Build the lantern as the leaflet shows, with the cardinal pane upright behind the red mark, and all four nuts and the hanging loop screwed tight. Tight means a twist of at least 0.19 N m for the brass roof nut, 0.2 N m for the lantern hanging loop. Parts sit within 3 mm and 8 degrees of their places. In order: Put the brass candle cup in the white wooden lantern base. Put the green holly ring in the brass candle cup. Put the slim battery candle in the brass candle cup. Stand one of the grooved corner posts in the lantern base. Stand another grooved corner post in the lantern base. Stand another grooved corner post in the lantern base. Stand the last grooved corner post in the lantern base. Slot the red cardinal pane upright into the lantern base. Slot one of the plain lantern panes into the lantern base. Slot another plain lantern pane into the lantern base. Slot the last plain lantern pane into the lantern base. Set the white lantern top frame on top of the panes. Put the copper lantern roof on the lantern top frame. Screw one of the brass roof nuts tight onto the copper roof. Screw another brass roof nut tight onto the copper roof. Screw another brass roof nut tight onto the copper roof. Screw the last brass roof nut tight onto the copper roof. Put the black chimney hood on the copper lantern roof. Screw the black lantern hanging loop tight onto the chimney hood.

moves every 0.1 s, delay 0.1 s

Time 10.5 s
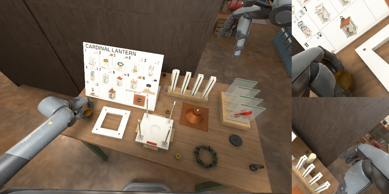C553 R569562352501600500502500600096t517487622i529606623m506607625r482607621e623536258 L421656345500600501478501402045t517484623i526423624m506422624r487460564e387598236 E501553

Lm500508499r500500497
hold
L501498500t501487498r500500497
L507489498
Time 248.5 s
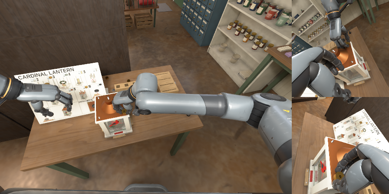C553 R475635332501600499420501560015t517531623i525562625m506563625r487541559e582586296 L418608317499600500412499452044t517484623i526423625m506423625r487460566e375530230 E501553

R500501502501545501500
R501500502501532500500
R501500501501516499500m500493497r500501498
hold
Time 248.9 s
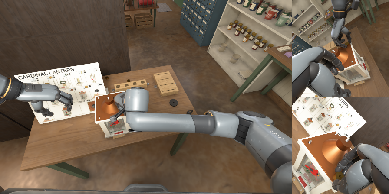C553 R475635332500600500448501586015t517530624i525561624m506563624r487542558e576596292 L418608317499600500412500452044t517484623i526423625m506423625r487460566e375531230 E501553

hold
R502500501500500500500
R501500501501499500500t500509498i500495499m500496499
R502499501503497501500t500501500i500499500m500499500
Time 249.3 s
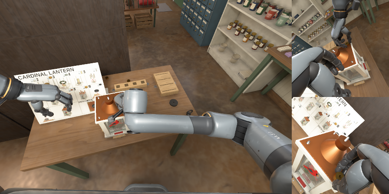C553 R475635332500600500448500586016t517530624i525561625m506563624r486542556e576596292 L418608317499600500412499452044t517484623i526423625m506423625r487460566e375531230 E501553

R502497500503490502500t500499500i500501500m500501500
R502495500502476502500t500499500i500501500m500501500
R501493500500463501500t500498499i500502499m500502499
R501494500500454500500t500498500i500502500m500503500
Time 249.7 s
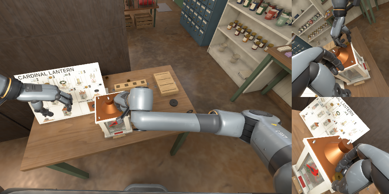C553 R475634332498600502424497565020t517528624i525564625m506565625r486542556e582590293 L418608317499600500412499452044t517484623i526423625m506423625r487460566e375530230 E501553

R501496500500450500500t500495500i501506500m500505500r500499503
R501498501499451500500t500496500r500498506
R500498502499454501500m500503500r500497507
R500498501499455501500r500499506
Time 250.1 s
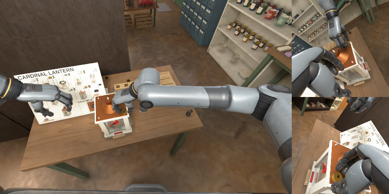C553 R475633333497600500400497499029t517524624i526570625m506569625r487540561e582573303 L418608317499600500412499452044t517484623i526423625m506423625r487460566e375530230 E501553

R499498500499454501500r500500505
R499497499499452501500
R499498499499450501500
R498498499499448501500
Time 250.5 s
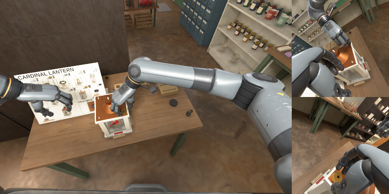C553 R475632333497600498424496435030t517523623i526570625m506570625r487540566e567571308 L418608317499600500412499452044t517484623i526423625m506423625r487460566e375530230 E501553

R498499500500447500500
R499502500500453500500
R499505499499461500500e453492499
R500505499500473499500
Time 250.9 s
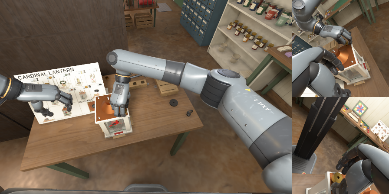C553 R475634332498600495483495402030t517523623i526570625m506570625r487540566e545569309 L418608317499600500412499452044t517484623i526423625m506423625r487460566e375530230 E501553

R500503499500485499500
R501502499500494500500
R500501500
hold
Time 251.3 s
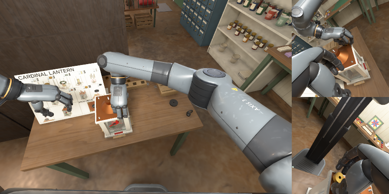C553 R475635332499600495496495400030t517523623i526570625m506570625r487540566e540569309 L418608317499600500412499452044t517484623i526423625m506423625r487460566e375530230 E501553

hold
hold
hold
Rt500504500i500495500m500496500
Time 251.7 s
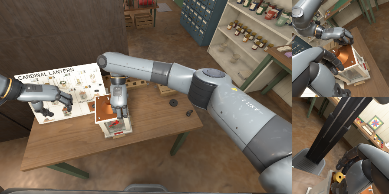C553 R475635332499600495496495400030t517523623i526570625m506570625r487540566e540569309 L418608317499600500412499452044t517484623i526423625m506423625r487460566e375530230 E501553

R500499500t500505500i499494500m500495500
Ri499494500m500495500
Rt500504500i499494500m500495500
Rt500504500i499494500m500495500
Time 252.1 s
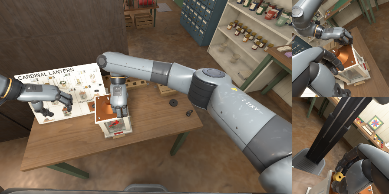C553 R475635332499600495496495400019t517528624i525563625m506564625r487540566e540569309 L418608317499600500412499452044t517484623i526423625m506423625r487460566e375530230 E501553

R500500499500501500500t500499500i499494500m500495500
R500500500500503500500t500507498i500495498m500496498
R500500500500505500500t502523492i499489495m500490495r500500498
R500500501500511500500t504537484i499483492m500484491r500500497
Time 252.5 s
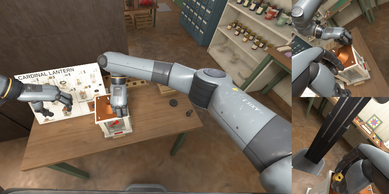C553 R475635332499600496492495400016t517529623i525560625m506562625r487540566e541569309 L418608317499600500412499452044t517484623i526423625m506423625r487460566e375531230 E501553

R500500500500518500500t505539482i498481492m500483491
R500500500501528500500i498480492m500481491r500500497
R500500500501537500500r500500497e543505500
R500500499500541501500
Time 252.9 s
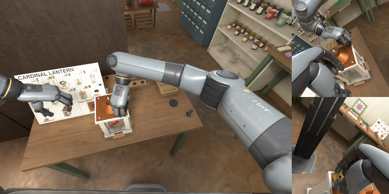C553 R475635332498600497454497411014t516531623i525560625m506562624r487540562e554571309 L418608317499600500412499452044t517484623i526423625m506423625r487460566e375530230 E501553

R500500500499540501500t506537482m500481490r500500497
R499500500499531501500e533501495
R499500500500521500500
R499500500500510500500r500501498
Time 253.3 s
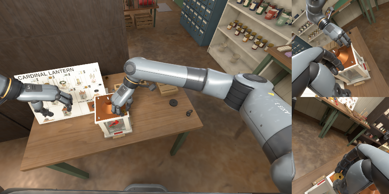C553 R475634332497600498419496442014t516531623i525560625m506562624r487540559e568572307 L418608317499600500412499452044t517484623i526423625m506423625r487460566e375530230 E501553

hold
hold
R499500501500500500500r500501499
R500500501500501500500
R500500500500507500500
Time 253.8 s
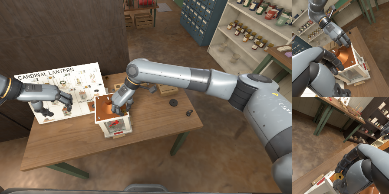C553 R475634332496600497417496445014t516531623i525560625m506562624r487542557e570572307 L418608317499600500412499452044t517484623i526423625m506423625r487460566e375530230 E501553

R499500500500513500500
R500500500501521500500
R500500501501528500500
R500500501500530500500
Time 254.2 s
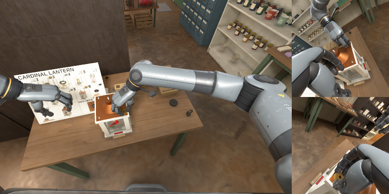C553 R475634332496600499406496466014t516531623i525560625m506562624r487542557e577572305 L418608317499600500412499452044t517484623i526423625m506423625r487460566e375530230 E501553

R500500501500529500500
R500500501500524500500
R500500501500518500500
R500500501500510500500
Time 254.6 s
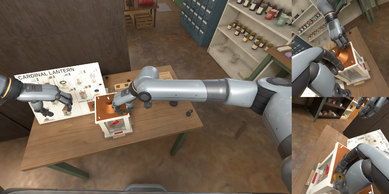C553 R475634332497600500400497505014t516531623i525560625m506562624r487542557e583573302 L418608317499600500412500452044t517484623i526423625m506423625r487460566e375530230 E501553

Rt508538482r500501499
hold
hold
R500500501500507500500
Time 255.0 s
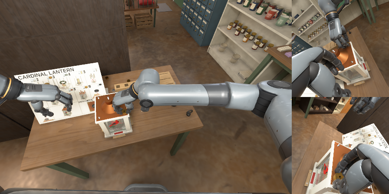C553 R475634332496600501401496510014t517531623i525560625m506562624r486543556e583573302 L418608317499600500412499452044t517484623i526423625m506423625r487460566e375531230 E501553

R500500501500515500500
R500500500500522500500
R500500500500527500500
R500500500500530500500
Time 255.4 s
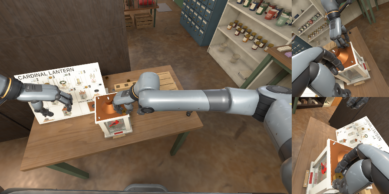C553 R475635332497600501406497534014t517531623i525560625m506562624r486543556e584580298 L418608317499600500412499452044t517484623i526423625m506423625r487460566e375530230 E501553

R500500501501530500500
R500500501501525500500
R500500501500518500500
R500500501500510500500
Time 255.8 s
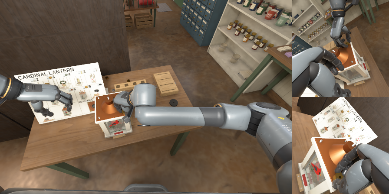C553 R475635332498600502429497570014t517531623i525560625m506562624r486543556e581590294 L418608317499600500412500452044t517484623i526423625m506423625r487460566e375531230 E501553

hold
hold
R501500501500506500500
R500500501500514500500e492507498
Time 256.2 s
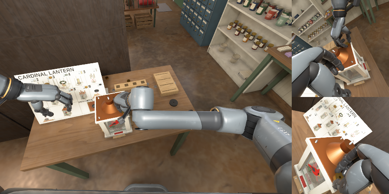C553 R475635332498600503432496573014t517531623i525560625m506562624r486543556e580591293 L418608317499600500412499452044t517484623i526423625m506423625r487460566e375531230 E501553

R500500501500524499500
R500500501500530499500
R501500501500526500500
R501500501500519500500
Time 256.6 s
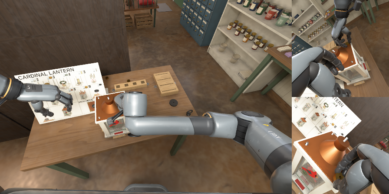C553 R475635332499600503462497592013t515531623i525560625m506562624r486543556e573598291 L418608317499600500412499452044t517484623i526423625m506423625r487460566e375531230 E501553

R501500501500510500500
hold
R502500501500501499500
Rt512538482
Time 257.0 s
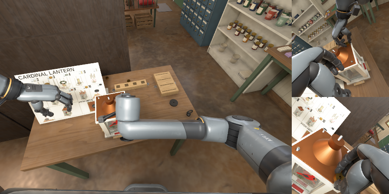C553 R475635332499600503473497596013t513531623i525559625m506562624r486543556e570599291 L418608317499600500412500452044t517484623i526423625m506423625r487460566e375530230 E501553

hold
R502500501500501500500
R502500501500506500500e496500501
R501500501500512500500
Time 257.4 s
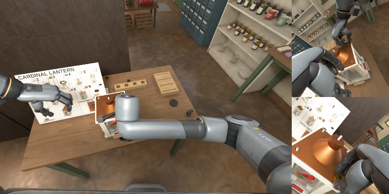C553 R475635332499600503477497597013t515531623i525559625m506562624r486543556e569599291 L418608317499600500412500452044t517484623i526423625m506423625r487460566e375530230 E501553

R501500501500516499500
R502500501500518499500
R502500501500517500500
R502500501500515500500
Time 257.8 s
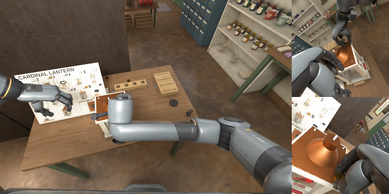C553 R475635332501600503499497600014t516531623i525559625m506562624r486543556e562602290 L418608317499600500412500452044t517484623i526423625m506423625r487460566e375530230 E501553

R502500500500509500500
hold
Rt512538481
R502500500500501499500
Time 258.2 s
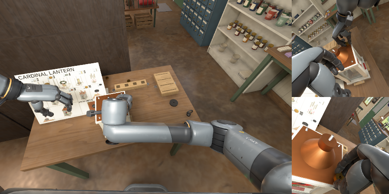C553 R475635332501600503509497600013t515531623i525559625m506562624r486543556e560603289 L418608317499600500412500452044t517484623i526423625m506423625r487460566e375530230 E501553

hold
hold
R501500500500500500500
hold
hold
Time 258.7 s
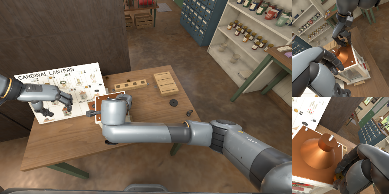C553 R474635332501600504509496600014t515531623i525559625m506562624r486543556e559603289 L418608317499600500412499452044t517484623i526423625m506423625r487460566e375530230 E501553

hold
R502500500500498500500t511533485i499484493m500483492
R503500501499497500500t505515496i499493498m500493497
R502500501498498500500t499500500i500501500m500501500
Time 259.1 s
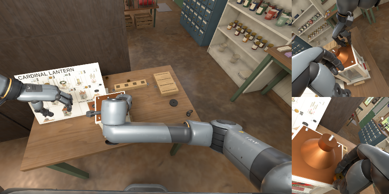C553 R475635332501600503506497600014t516530623i525559625m506562624r486543556e561603289 L418608317499600500412500452044t517484623i526423625m506423625r487460566e375530230 E501553

R502500501498499500500t499499500i500501500
R502498501498500500500t499499500i500502500m500502500
R502496501497500500500t500499500i500502500m500502500
R501494500t500497499i500504499m500504500
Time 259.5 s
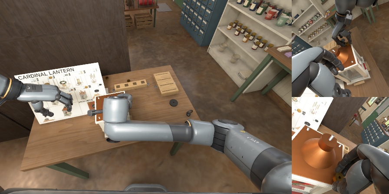C553 R475634333501600500506500600021t515527624i525563625m506564624r486543556e560603289 L418608317499600500412499452044t517484623i526423625m506423625r487460566e375530230 E501553

R500492499t501495499i501509499m500506500r500499505
R499491499
R499493499t501498500i500505500m500503500r500499505
R500496500t501500501r500499505
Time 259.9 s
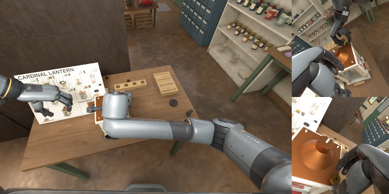C553 R475631333501600499506501600031t516522623i526571624m506570624r487542561e560602290 L418608317499600500412499452044t517484623i526423625m506423625r487460566e375530230 E501553

R500499500t501501501r500499505
Rr500499504
hold
R500499500
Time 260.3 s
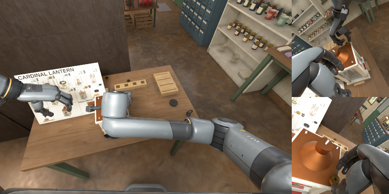C553 R475631333501600499506501600031t517523624i526571624m506570625r487541566e560602290 L418608317499600500412499452044t517484623i526423625m506423625r487460566e375530230 E501553

R500493500r500500501
R500487500
R500486500
R500488500
